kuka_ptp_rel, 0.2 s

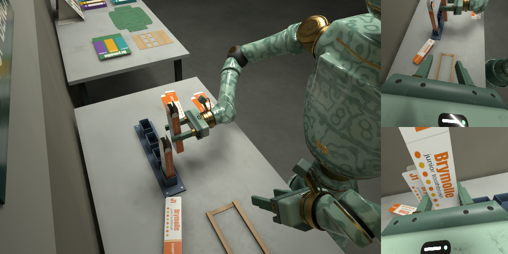R joints 49 50 -73 107 -20 -65 -62, 603 -249 166, 100 0 -7, 0 -100 1, 53. L joints 84 56 -70 101 135 -71 -38, 517 161 289, 15 -74 -66, -98 -1 -21, 55. Torso joints 334. Base. Camera 813 419 847, -28 -67 -68, -91 41 -2

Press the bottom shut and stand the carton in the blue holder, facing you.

R: PTP_REL {A1 1.70, A2 -1.41, A3 0.22, A4 -6.87, A5 -4.44, A6 5.49, A7 2.43}
R: GRIP(49.6)
